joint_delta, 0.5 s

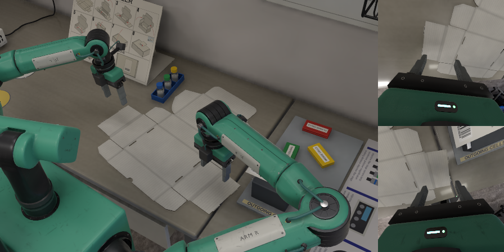R joints 104 41 -95 117 -78 89 -97, 491 -143 127, 0 0 -100, -14 -99 0, 72. L joints 95 59 -84 106 -80 93 -136, 556 302 130, 0 -13 -99, -7 -99 13, 72. Torso joints 479. Base. Camera -192 -634 1177, 53 45 -72, 60 -80 -5

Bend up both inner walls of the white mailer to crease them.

R500500500501500500500500 L518496475503457541462500 B500500500
